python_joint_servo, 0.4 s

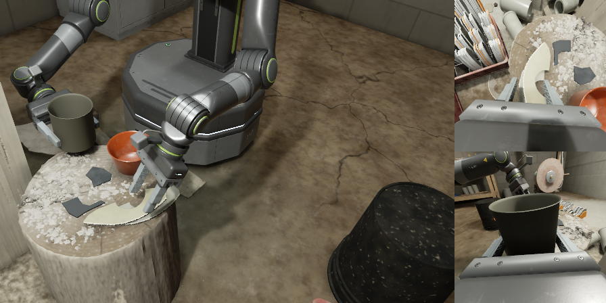R joints 29 -3 44 85 -69 75, 573 43 363, 17 97 -17, 99 -17 0, 94. L joints 23 18 76 -151 71 -22, 628 295 351, 46 -19 -87, -37 -93 0, 54. Torso joints 304. Camera 1027 672 989, -67 -32 -67, -52 85 11
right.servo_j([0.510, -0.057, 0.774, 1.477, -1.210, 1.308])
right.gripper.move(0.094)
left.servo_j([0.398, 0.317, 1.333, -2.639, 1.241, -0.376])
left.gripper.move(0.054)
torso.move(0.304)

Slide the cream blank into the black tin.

right.servo_j([0.511, -0.057, 0.773, 1.477, -1.210, 1.307])
right.gripper.move(0.088)
left.servo_j([0.405, 0.307, 1.307, -2.646, 1.221, -0.382])
left.gripper.move(0.047)
